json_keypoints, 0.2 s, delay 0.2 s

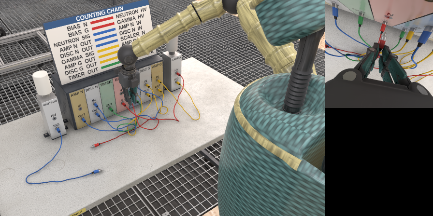R 809 -58 124, 7 -1 -100, -14 -99 0, 12. Camera -209 644 961, 61 -53 -59, -67 -74 -3
{"arm": {"points": [800.9, -57.3, 243.4, 811.7, -42.7, 123.7, 807.3, -74.0, 123.7]}}

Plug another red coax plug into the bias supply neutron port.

{"arm": {"points": [822.2, -55.3, 243.4, 832.6, -43.4, 123.7, 829.0, -69.2, 123.7]}}
